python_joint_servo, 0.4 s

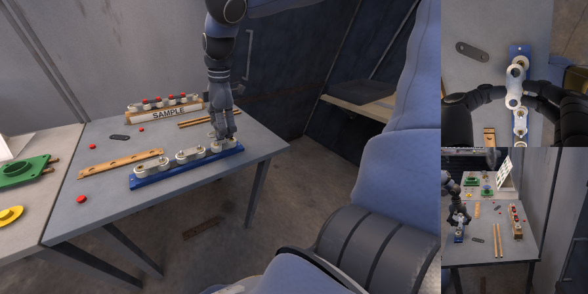R joints 149 44 -122 134 -71 36 -2, 525 -225 89, 1 0 -100, -100 7 -1, 24, tips 0 -25 159, 15 22 160, -15 22 160. Torso joints 408. Base. Camera 130 -42 384, 69 -33 -64, -43 -90 0
arm.servo_j([2.597, 0.768, -2.131, 2.333, -1.246, 0.632, -0.041])
arm.gripper.move(0.024)
arm.move_thumb(0.000, -0.025, 0.159)
arm.move_index(0.015, 0.022, 0.160)
arm.move_middle(-0.015, 0.022, 0.160)
torso.move(0.408)
base.move(0.000, 0.000, 0.000)

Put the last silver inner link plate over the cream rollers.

arm.servo_j([2.591, 0.764, -2.110, 2.359, -1.229, 0.641, -0.074])
arm.gripper.move(0.010)
arm.move_thumb(0.000, -0.017, 0.155)
arm.move_index(0.015, 0.017, 0.158)
arm.move_middle(-0.015, 0.016, 0.158)
